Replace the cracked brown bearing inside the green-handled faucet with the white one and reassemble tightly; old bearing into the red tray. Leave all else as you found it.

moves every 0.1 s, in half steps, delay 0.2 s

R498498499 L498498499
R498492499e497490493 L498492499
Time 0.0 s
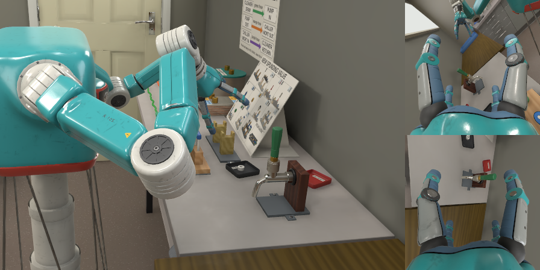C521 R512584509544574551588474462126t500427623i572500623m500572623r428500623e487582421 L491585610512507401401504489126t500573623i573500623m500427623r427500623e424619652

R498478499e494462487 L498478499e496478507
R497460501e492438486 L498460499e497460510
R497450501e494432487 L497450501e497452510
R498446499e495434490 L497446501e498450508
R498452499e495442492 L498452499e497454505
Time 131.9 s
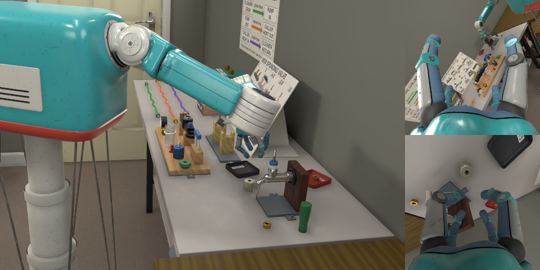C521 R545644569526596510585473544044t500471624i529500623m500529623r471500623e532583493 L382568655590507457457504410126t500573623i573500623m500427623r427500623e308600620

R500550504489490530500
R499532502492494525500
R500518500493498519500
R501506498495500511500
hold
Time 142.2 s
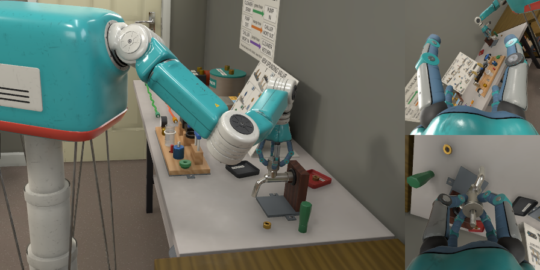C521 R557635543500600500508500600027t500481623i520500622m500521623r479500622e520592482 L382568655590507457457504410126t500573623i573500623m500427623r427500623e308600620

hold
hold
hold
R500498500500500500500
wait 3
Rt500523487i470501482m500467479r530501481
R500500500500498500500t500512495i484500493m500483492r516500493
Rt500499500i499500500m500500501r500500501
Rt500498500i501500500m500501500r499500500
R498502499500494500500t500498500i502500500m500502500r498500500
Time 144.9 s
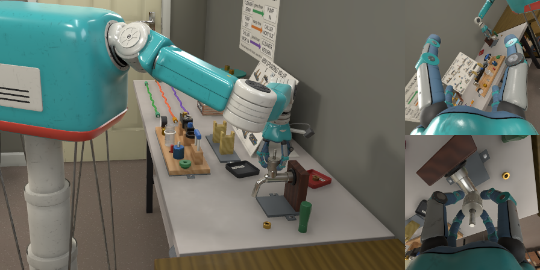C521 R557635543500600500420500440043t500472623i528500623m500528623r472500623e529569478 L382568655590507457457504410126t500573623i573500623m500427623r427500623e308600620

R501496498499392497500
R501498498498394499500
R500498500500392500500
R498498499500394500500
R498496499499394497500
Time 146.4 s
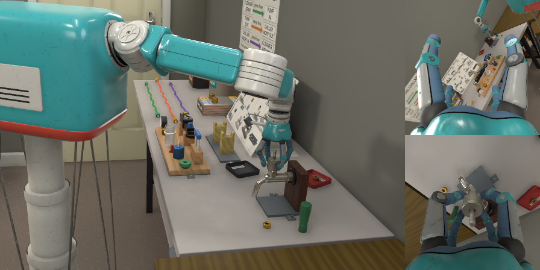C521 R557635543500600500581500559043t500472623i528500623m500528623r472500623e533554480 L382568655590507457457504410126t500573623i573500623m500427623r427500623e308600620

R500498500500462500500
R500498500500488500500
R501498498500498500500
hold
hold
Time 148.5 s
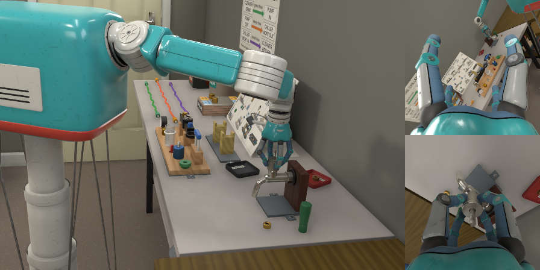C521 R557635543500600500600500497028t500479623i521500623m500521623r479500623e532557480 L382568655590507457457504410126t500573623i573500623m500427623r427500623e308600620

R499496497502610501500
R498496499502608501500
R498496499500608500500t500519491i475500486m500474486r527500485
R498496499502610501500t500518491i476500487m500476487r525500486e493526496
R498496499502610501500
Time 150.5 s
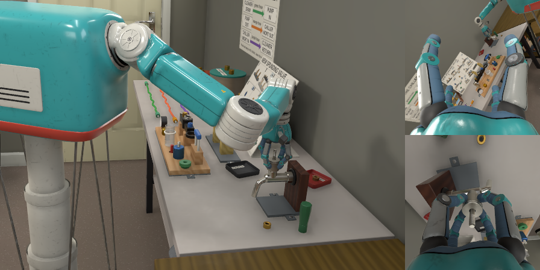C521 R557635543500600500442500582028t500479623i520500623m500521623r479500623e524584479 L382568655590507457457504410126t500573623i573500623m500427623r427500623e308600620

R501496498502590501500t500519490i475499485m499474485r527499485
R501496498500570500500i475499485m499474485r527499485e488530512
R501496498500540500500i475499485m499474485r527499485
Rt500517492i476499487m499476487r525499487
Rt500520490i473499484m499473484r528499484
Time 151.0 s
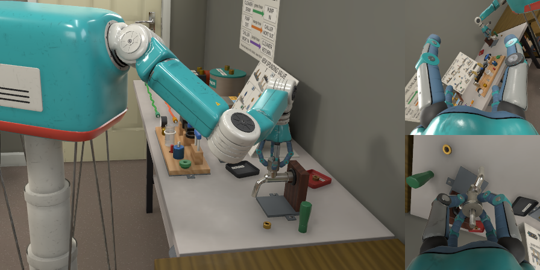C521 R557635543500600500511500599028t500479623i520500623m500521623r479500623e521592481 L382568655590507457457504410126t500573623i573500623m500427623r427500623e308600620

R501496498500500500500t500522488i470499481m499470481r531499481
Rt500524486i468499478m499467478r534499478
Rt500519490i474499485m499474485r527499485
R501496498500498500500t500507497i491500496m500490496r510500496
Rt500499500i501500500m500501500r499500500
Rt500498500i502500500m500502500r498500500
R498498499500494500500t500497500i503500500m500503500r497500500
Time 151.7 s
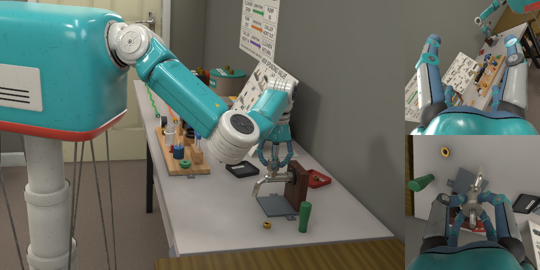C521 R557635543500600500512500599030t500478623i522500623m500522623r478500623e521592482 L382568655590507457457504410126t500573623i573500623m500427623r427500623e308600620

R498498499500472500500t500496500i503500500m500503500r496500500
R498498499500446500500t500495500i505500500m500505500r495500500
R499498497500420500500i504500500
R501498498500400500500
R501498498499392497500
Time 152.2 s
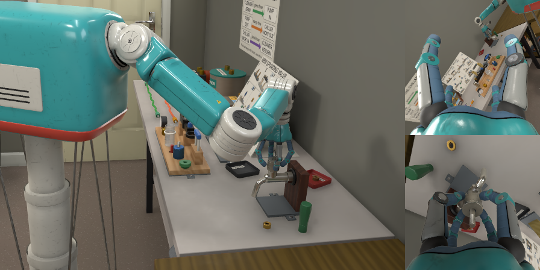C521 R557635543500600500475500597041t500472623i527500623m500527623r473500623e523588480 L382568655590507457457504410126t500573623i573500623m500427623r427500623e308600620

R500498500499392497500
R498498499500390500500
R498498499500392500500
R500498500501392498500
R500496500499392497500
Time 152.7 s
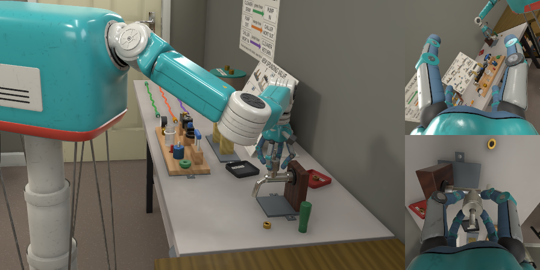C521 R557635543500600500404500529043t500472623i528500623m500528623r472500623e526578478 L382568655590507457457504410126t500573623i573500623m500427623r427500623e308600620

R500496500498392499500
R498498499498392499500
R499498497501392498500
R499498497500390500500
R500496500500392500500
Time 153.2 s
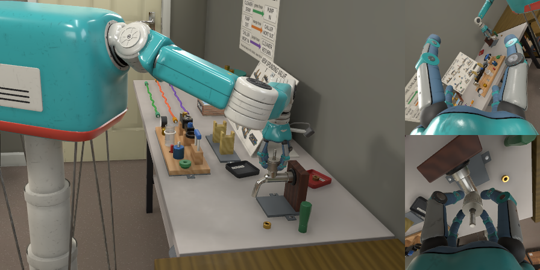C521 R557635543500600500425500433043t500472623i528500623m500528623r472500623e529569477 L382568655590507457457504410126t500573623i573500623m500427623r427500623e308600620

R500498500498392499500
R500498500499392497500
R498498499501390498500
R499496497500390500500
R501496498500392500500
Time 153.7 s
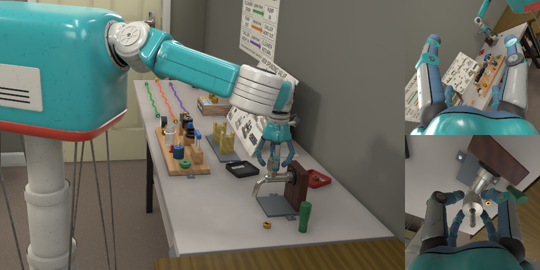C521 R557635543500600500528500404043t500472623i528500623m500528623r472500623e531563478 L382568655590507457457504410126t500573623i573500623m500427623r427500623e308600620

R500498500498392499500
R500498500501392498500
R500498500501392498500
R499498497498392499500
R499498497498390499500
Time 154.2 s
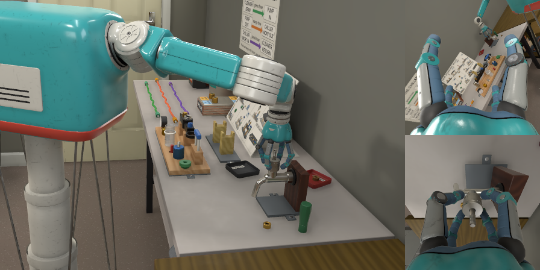C521 R557635543500600500593500463043t500472623i528500623m500528623r472500623e532558479 L382568655590507457457504410126t500573623i573500623m500427623r427500623e308600620

R500498500500390500500
R500498500500392500500
R499498497499394497500
R498498499501410498500
R500496500500430500500
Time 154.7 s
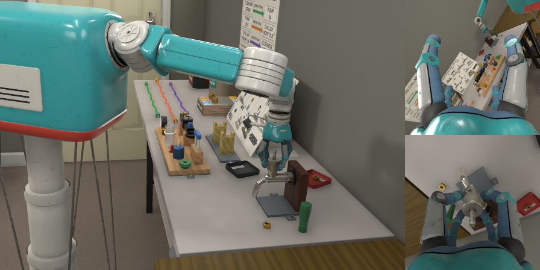C521 R557635543500600500575500566043t500472623i528500623m500528623r472500623e533554480 L382568655590507457457504410126t500573623i573500623m500427623r427500623e308600620

R501498498498460499500
R499498497500486500500
R498498499
hold
Rt500504500i496500500m500496500r505500500
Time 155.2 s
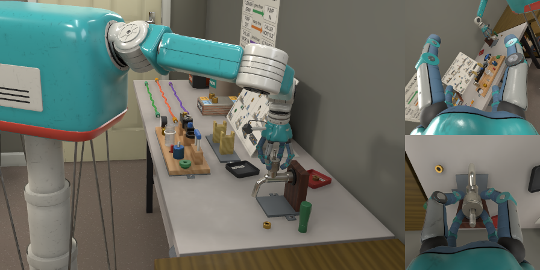C521 R557635543500600500556500583043t500472623i528500623m500528623r472500623e533553481 L382568655590507457457504410126t500573623i573500623m500427623r427500623e308600620

Rt500505500i495500500m500495500r506500500
Rt500505500i495500500m500495500r506500500
Rt500505500i495500500m500495500r506500500
Rt500505500i495500500m500495500r506500500
Rt500501500i495500500m500495500r501500499
Rt500505498i493500497m500493497r509500496
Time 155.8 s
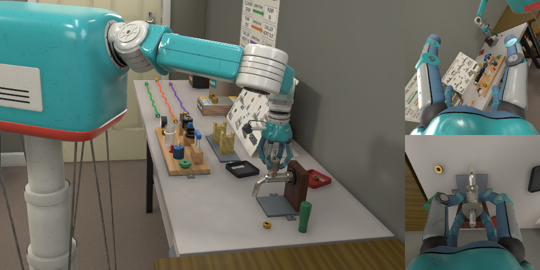C521 R557635543500600500556500583031t500478624i522500624m500522624r477500624e533553481 L382568655590507457457504410126t500573623i573500623m500427623r427500623e308600620

R500498500t500515493i480500490m500480490r522500489
R500498500500506500500t500519490i475500485m500475485r528500484
R500498500500528500500i476500486m500476486r527500485
R500498500500552500500m500476487
R500496500500580500500i477500487r526500486
R500496500500598500500
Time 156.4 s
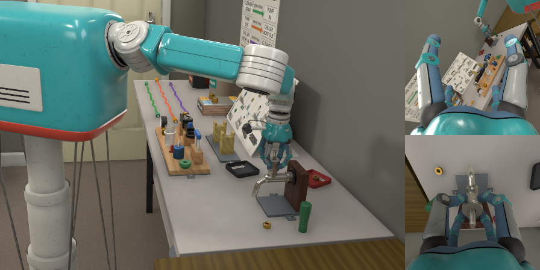C521 R557635543500600500567500574028t500479623i520500623m500521623r479500623e533554481 L382568655590507457457504410126t500573623i573500623m500427623r427500623e308600620

R500498500502606501500
R500498500502608501500
R500496500502606501500
R500496500502608501500
R498498499502608501500
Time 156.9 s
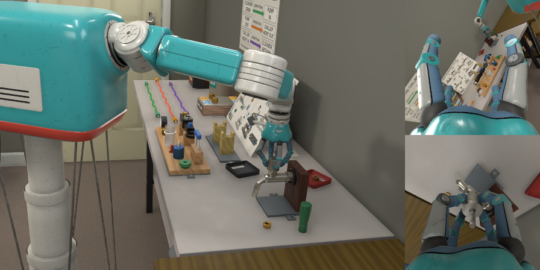C521 R557635543500600500600500491028t500479623i520500623m500521623r479500623e532557480 L382568654590507457457504410126t500573623i573500623m500427623r427500623e308600620

R498498499502608501500
R498496499499608502500e495524497
R500496500499608502500
R498498499502608501500
R498496499503608499500
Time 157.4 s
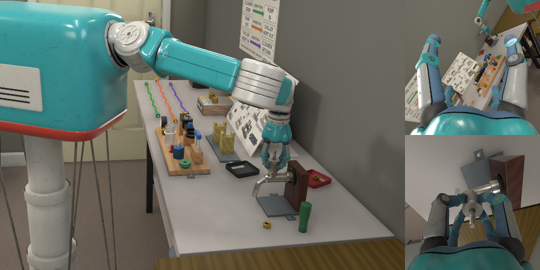C521 R557635543500600499545499411028t500479623i520500623m500521623r479500623e531563479 L382568655590507457457504410126t500573623i573500623m500427623r427500623e308600620

R498496499502608501500
R500498500501606503500t500520489i473500484m499474484r529500483
R498496499500608500500t500517491i476499487m499476487r526499486
R498496499500608500500
R500498500502606501500m499477487
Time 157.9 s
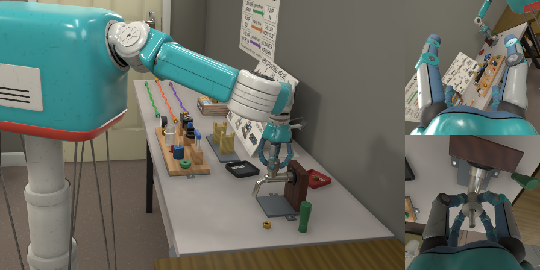C521 R557635543500600500448500414028t500479623i520500623m500521623r479500623e529568478 L382568655590507457457504410126t500573623i573500623m500427623r427500623e308600620

R500496500502608501500m499477487r526499486
R500496500500608500500t500518490i475499486m499475486r527499485
R500498500500606500500t500517491i477499487m499477487r526499486e489534503
R500496500502608501500i477499487m499477487r526499486
R500496500502608501500t500520489i473499484m499473484r529499483
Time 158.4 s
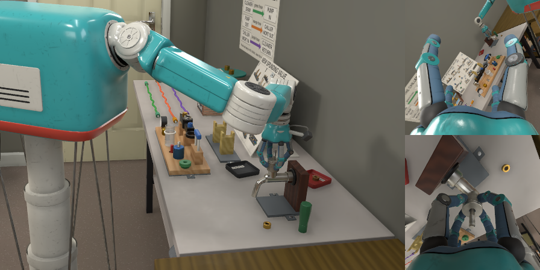C521 R557636543500600500400500508028t500479623i520500623m500521623r479500623e527576478 L382568655590507457457504410126t500573623i573500623m500427623r427500623e308600620

R500498500502608501500t500517491i476499487m499477487r526499486
R500496500500604500500i477499487m499476487r526499486
R500496500500600500500t500518490i475499486m499475486r527499485
R500498500502592501500t500517491i476499487m499476487r526499486
R501496498502574501500i476499487m499477487r526499486
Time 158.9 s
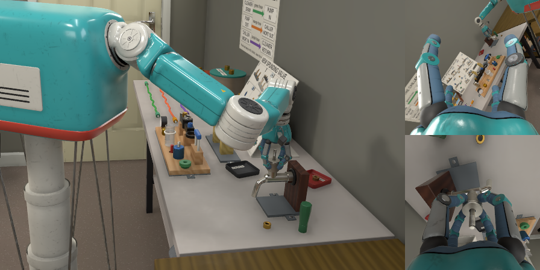C521 R557636543500600500444500583028t500479623i520500623m500521623r479500623e524585479 L382568655590507457457504410126t500573623i573500623m500427623r427500623e308600620

R501496498502560501500t500520489i473499484m499474484r529499483
R501496498500552500500t500517491i476499487m499476487r526499486
R501496498500546500500t500518491i475499486m499475486r527499485
R501496498500528500500t500521489i472499483m499472483r530499482
Rt500517491i476499487m499476487r525499486
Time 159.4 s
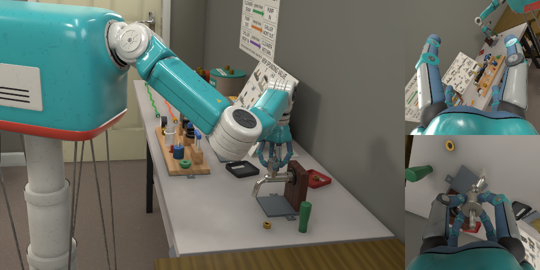C521 R557636543500600500507500600028t500479623i520500623m500521623r479500623e521590481 L382568655590507457457504410126t500573623i573500623m500427623r427500623e308600620

Rt500519489i473499484m499473484r528499483
R501496498500500500500t500522488i471499482m499471482r531499481
Rt500524486i468499479m499468479r534499478
Rt500518491i474499486m499475486r527499485
Rt500506497i491500496m500491496r510500496
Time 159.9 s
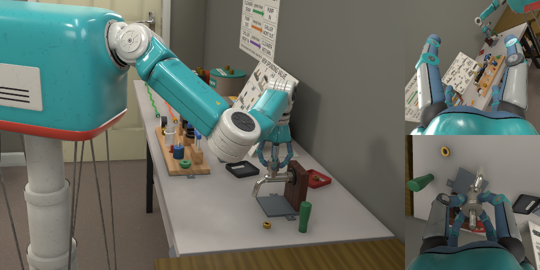C521 R557636543500600500512500599028t500479623i521500623m500521623r479500623e521591481 L382568655590507457457504410126t500573623i573500623m500427623r427500623e308600620

R501496498500498500500t500499500i501500500m500501500r499500500
Rt500498500i502500500m500502500r498500500
R500498500500494500500t500497500i503500500m500503500r497500500
R498498499500472500500t500496500i503500500m500503500r496500500
R498498499500446500500t500495500i505500500m500505500r494500500
R498498499500420500500
R499498497500402500500r497500500
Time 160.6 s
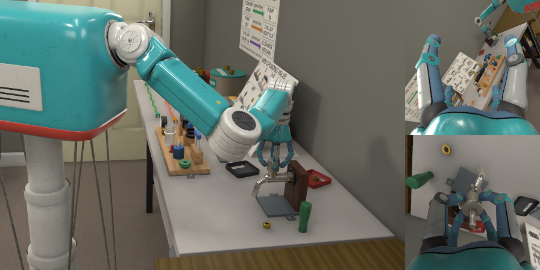C521 R557636543500600500490500599038t500474623i526500623m500525623r474500624e522588480 L382568655590507457457504410126t500573623i573500623m500427623r427500623e308600620

R501498498499394497500
R500498500499394497500e511472493
R498498499500392500500
R498498499500392500500
R500496500499392497500
